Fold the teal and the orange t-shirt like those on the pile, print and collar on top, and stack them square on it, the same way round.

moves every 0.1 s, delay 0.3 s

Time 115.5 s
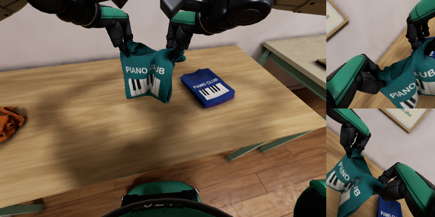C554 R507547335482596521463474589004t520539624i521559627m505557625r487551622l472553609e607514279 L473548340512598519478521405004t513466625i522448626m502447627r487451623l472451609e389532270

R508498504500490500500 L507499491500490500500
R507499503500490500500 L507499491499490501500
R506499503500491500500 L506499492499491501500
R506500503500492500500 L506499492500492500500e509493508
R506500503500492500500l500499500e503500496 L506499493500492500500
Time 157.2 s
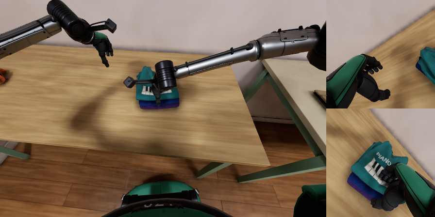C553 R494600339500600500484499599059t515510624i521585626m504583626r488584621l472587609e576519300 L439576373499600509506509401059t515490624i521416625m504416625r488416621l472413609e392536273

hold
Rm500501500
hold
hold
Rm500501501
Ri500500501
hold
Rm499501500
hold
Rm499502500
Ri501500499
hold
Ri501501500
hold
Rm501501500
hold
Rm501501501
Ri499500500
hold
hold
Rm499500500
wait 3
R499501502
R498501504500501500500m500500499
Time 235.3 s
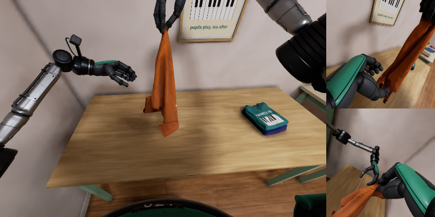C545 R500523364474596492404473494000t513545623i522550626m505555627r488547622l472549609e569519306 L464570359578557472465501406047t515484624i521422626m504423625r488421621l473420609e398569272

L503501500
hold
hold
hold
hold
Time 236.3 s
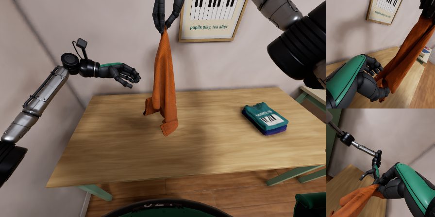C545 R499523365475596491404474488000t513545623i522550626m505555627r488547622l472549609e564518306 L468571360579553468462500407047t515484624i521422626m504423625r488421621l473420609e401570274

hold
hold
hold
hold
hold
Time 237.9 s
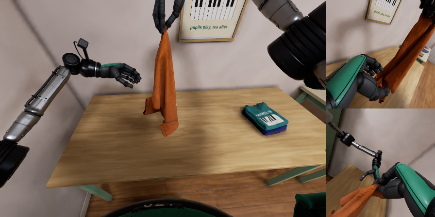C545 R499523365475596491404474488000t513545623i522550626m505555627r488547622l472549609e565518306 L469572360578553467461500408042t515482624i521425626m504425625r488424622l473423609e402570275

L513506507501507500500t500499500i500501500m500501500
L513505507500507500500t500493499i500504500m500503500
L512505507500507500500t499507502i500496501m500499501
L511505507500507500500
L511505507500506500500
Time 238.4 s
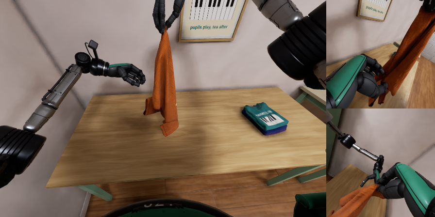C545 R499523365475596491404474488000t513545623i522550626m505555627r488547622l472549609e565518306 L474575363574553458450500413028t516473623i521431625m504429625r488427622l473425609e410569281

L509504505500505500500t500502500
L507503504501504500500
hold
L501500500
hold
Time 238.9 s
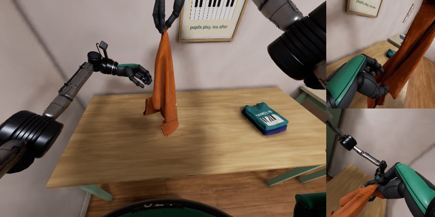C545 R499523364475596491404474488000t513545623i522550626m505555627r488547622l472549609e564518306 L479577366569552449441500420035t515478625i521429625m504428625r488427622l473425609e419564289

hold
L499500500498500499500
L498502500497500497500
L498503499496500495500
L498503498496500494500
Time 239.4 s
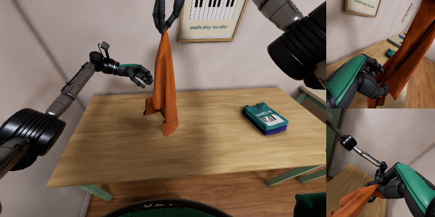C545 R499523365475596491404474488000t513545623i522550626m505555627r488547622l472549609e565518306 L480578367568552449440501420035t515478624i521428625m504428625r488427622l473425609e421563290

L497503498496500494500
L497504498495500494500
L499504497495500494500
L500504496496500494500
L500504495497500495500
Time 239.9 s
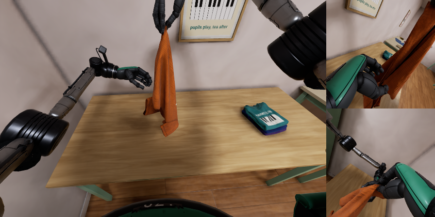C545 R499523365475596491404474488000t513545623i522550626m505555627r488547622l472549609e565518306 L479579366573542445440500420035t515478624i521428625m504428625r488427622l473425609e423564290

L500504495497500497500
L500504494498500498500
L501504494
L504504494
L508503493
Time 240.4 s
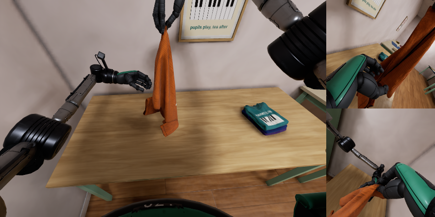C545 R499523365475596491404474488000t513545623i522550626m505555627r488547622l472549609e564518306 L479581364576531443440500420035t515478624i521428625m504428625r488427622l473425609e423567289

L509503493
L509503493
L508502494e496504496
L507502495
L504501497
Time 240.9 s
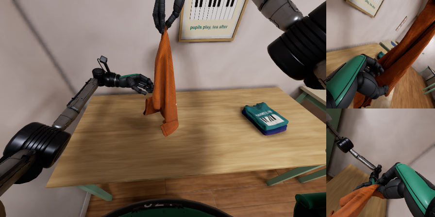C545 R499523365475596491404474488000t513545623i522550626m505555627r488547622l472549609e564518306 L482583360576531443440500420035t515478624i521428625m504428625r488427622l473425609e422571286

hold
hold
hold
hold
hold
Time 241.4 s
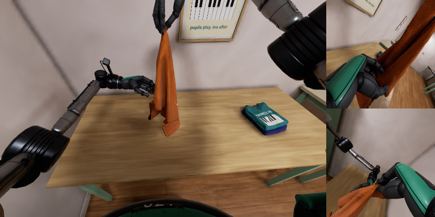C545 R499524365475596491404474488000t513545623i522550626m505555627r488547622l472549609e565518306 L484584359576531443440500420035t515478624i521428625m504428625r488427622l473425609e421573285

hold
hold
hold
hold
hold
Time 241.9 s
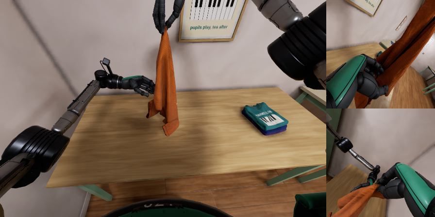C545 R499524365475596491404474488000t513545623i522550626m505555627r488547622l472549609e565518306 L484584359576531443440500420035t515478624i521428625m504428625r488427622l473425609e421573285

hold
hold
hold
hold
hold
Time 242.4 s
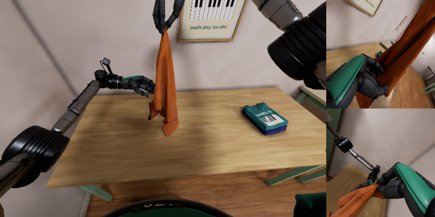C545 R499523365475596491404474488000t513545623i522550626m505555627r488547622l472549609e565518306 L484584359576531443440500420035t515478624i521428625m504428625r488427622l473425609e421573285

hold
hold
hold
hold
hold
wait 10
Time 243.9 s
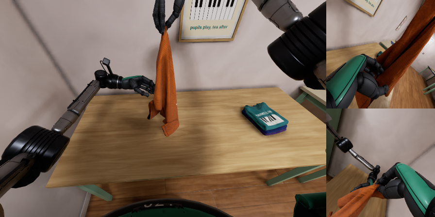C545 R499524365475596491404474488000t513545623i522550626m505555627r488547622l472549609e565518306 L484584359576531443440500420035t515478624i521428625m504428625r488427622l473425609e421573285

hold
R500499500500502500500 L500499501
R500499500500505501500 L499500503
R501499499500508501500 L499500504
R501499499499509501500 L500500504
R501499499499510501500 L499499505
R500500499499511501500 L498499506
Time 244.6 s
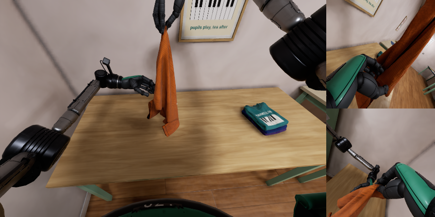C545 R499523365474596492404474492000t513545623i522550626m505555627r488547622l472549609e567519306 L484584360576531443440500420035t515478624i521428625m504428625r488427622l473425609e422573285

R500500499499512501500 L498499505
R500499499499512501500e519500494 L499500505
R500499499499513501500 L499500505
R501498499500513501500 L499500504
R501499499500514501500 L499500502
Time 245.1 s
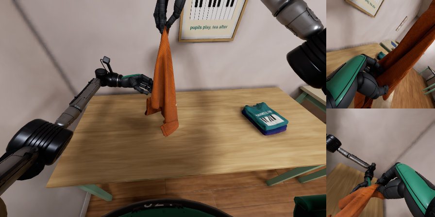C545 R499524364471596495405472511000t513545623i522550626m505554627r488547622l472549609e577522304 L483584362576531443440500420035t515478624i521428625m504428625r488427622l473425609e424570288

R500499499500514502500 L500499501
R500499499500514502500 L500499501
R500499499499514501500 L499500501
R500499499499514501500 L499500501
R500499499500514501500e512492491
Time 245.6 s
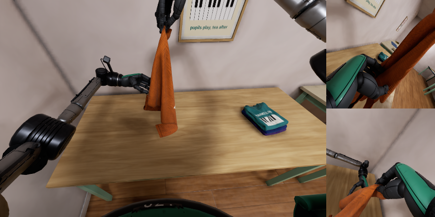C545 R499524364469595502411470535000t513545623i523551626m505554627r488547622l472549609e586522300 L483584364576531443440500420035t515478624i521428625m504428625r488427622l473425609e426567290

R500499499500514501500
R500499499500513501500 L500499500
R500499499500512501500
R500499499500512501500
R500500499500512501500 L499500501
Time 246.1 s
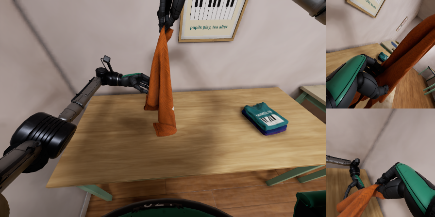C545 R499524364468594509424469557000t513545623i523551626m505554626r488547622l472549609e592519296 L483584365576531443440500420035t515478624i521428625m504428625r488427622l473425609e426567290

R500499499500511502500
R500499499500510501500
R500500499500509501500
R499499499500508501500
R500499500500507501500
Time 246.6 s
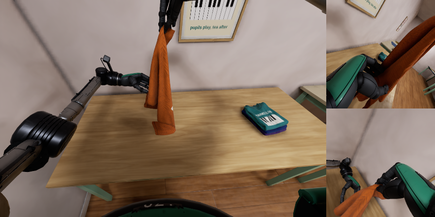C545 R499523364468593516439467572000t514545623i523551626m505553626r488547622l472549609e595516294 L482584365576531443440500420035t515478624i521428625m504428625r488427622l473425609e427566291

R500499500500506500500
R500499499500506500500
hold
hold
R500500500
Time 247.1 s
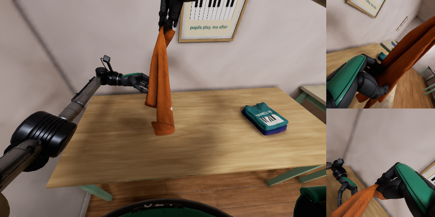C545 R499523365470593521450466580000t514545623i523551626m505553626r488547622l472549609e596514293 L482584365576531443440500420035t515478624i521428625m504428625r488427622l473425609e427566291

hold
hold
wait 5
L498500503t500506500i500494500m500495500r500495500l500495500
L497500505t500511500i500488500m500489500r500489500l500492500
Lt500516500i500484500m500485500r500485500l500487500
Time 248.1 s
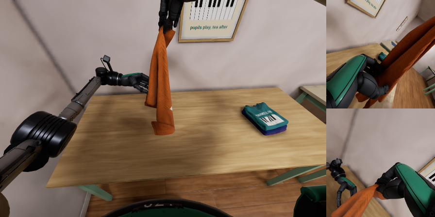C545 R499524364470593522453466581000t514545623i523551626m505553626r488547622l472549609e595514293 L482584365576531443440500420035t515478624i521428625m504428625r488427622l473425609e427566291

Lt500514500i500486500m500486500r500486500l500489500
Li500492500
Ll500497499
Lr500499500l500497499
hold
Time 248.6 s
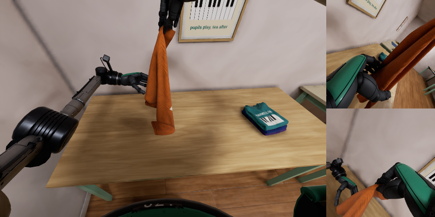C545 R499524364470593522453466581000t514545623i523551626m505553626r488547622l472549609e595514293 L482584367576531443440500420068t515494624i521411625m504411626r488411622l472410609e428564292

hold
hold
hold
hold
hold
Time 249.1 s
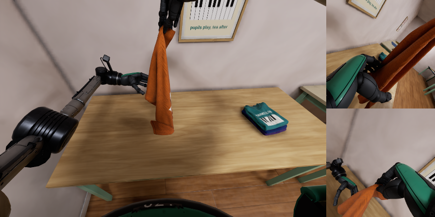C545 R499524364470593522453466581000t514545623i523551626m505553626r488547622l472549609e595514293 L482584367576531443440500420073t515497624i521410625m504409625r488409622l473407608e428564292

hold
hold
hold
hold
hold
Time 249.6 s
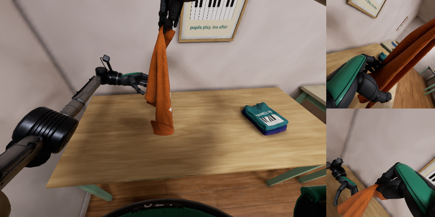C545 R499524364470593522453466581000t514545623i523551626m505553626r488547622l472549609e595514293 L482584367576531443440500420073t515497624i521410625m504409625r488409622l473407608e428564292

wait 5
L498499500t500505500i500495500m500495500r500495500l500496498
L496498499t500511500i500489500m500490500r500490500l500492496
L494498499t500512499m500488500r500490500
L494498499i500494500r500492500l499493497
L493497499i500497499l499494497
L493497499
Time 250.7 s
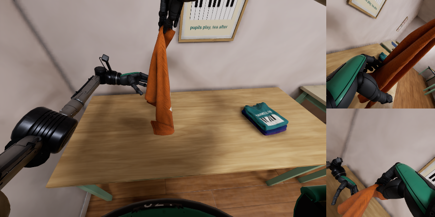C545 R499524364470593522453466581000t514545623i523551626m505553626r488547622l472549609e595514293 L480584366576531443440500420088t515505625i521401626m504402626r488402622l473404607e428564292

L492498498
L492497498i500497499
L492498499
L494497499
L495498499
